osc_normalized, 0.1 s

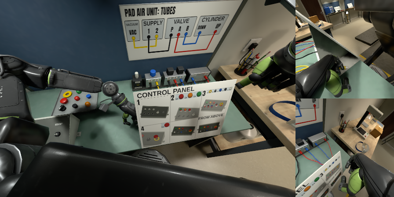R 342 -238 322, 0 24 -97, 56 -80 -20, 14, tips 17 27 106, 17 68 107, 6 43 74, -10 40 66, -21 39 60. L 255 115 44, -40 -1 -91, -3 100 1, 14, tips 18 -26 106, 17 -68 108, 7 -44 74, -10 -40 66, -21 -39 60. Base. Head 10 55. Camera 94 11 548, 56 10 -82, 17 -99 0

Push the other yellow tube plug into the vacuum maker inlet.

[0.000, 0.000, 0.000, 0.000, 0.000, 0.000, 0.70, 0.000, 0.000, 0.000, 0.000, 0.000, 0.000, 0.000, 0.000, 0.000, 0.000, 0.000, 0.000, 0.000, 0.000, 0.000, -0.003, -0.038, -0.015, 0.000, 0.000, 0.000, 0.70, 0.000, 0.000, 0.000, 0.000, 0.000, 0.000, 0.000, 0.000, 0.000, 0.000, 0.000, 0.000, 0.000, 0.000, 0.000, 0.000, 0.000, 0.000, 0.000, 0.000]
